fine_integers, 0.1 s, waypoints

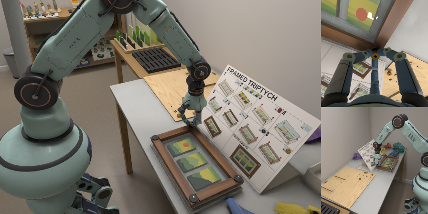R 482 -122 878, 0 0 -100, 10 99 0, 15, tips 0 -14 146, 15 8 146, -14 9 146. Base. Camera 63 -712 1478, 34 73 -59, 91 -42 -1
48155,-12243,87759,1575,31332,-4,1498,0,-1369,14605,1472,757,14618,-1352,899,14636,0,0,0

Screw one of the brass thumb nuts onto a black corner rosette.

47974,-12159,87559,14957,27572,-37,103,0,-249,14014,-321,92,13634,294,-161,13631,50,14,0
